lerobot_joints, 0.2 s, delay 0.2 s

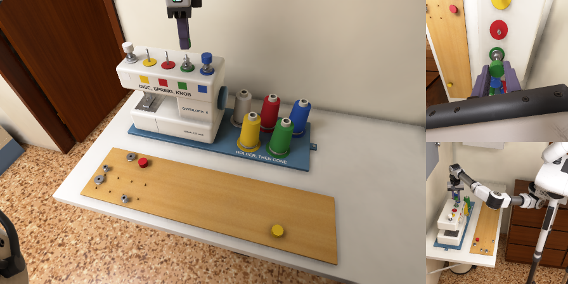R joints -63 108 86 86 -107 -95 -149, 767 172 311, 0 0 -100, 82 57 0, 25. Torso joints 656. Base. Camera 342 -194 588, 54 37 -76, 55 -83 -1
{"j1.pos": -62.8, "j2.pos": 107.8, "j3.pos": 85.6, "j4.pos": 85.5, "j5.pos": -107.5, "j6.pos": -95.4, "j7.pos": -149.3, "grip.pos": 22, "t1.pos": 655.6, "forward.pos": 0.0, "left.pos": 0.0, "turn_left.pos": 0.0}

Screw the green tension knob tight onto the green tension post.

{"j1.pos": -62.8, "j2.pos": 107.3, "j3.pos": 85.9, "j4.pos": 85.8, "j5.pos": -107.2, "j6.pos": -95.1, "j7.pos": -149.6, "grip.pos": 17, "t1.pos": 655.6, "forward.pos": -0.1, "left.pos": -0.1, "turn_left.pos": 0.0}
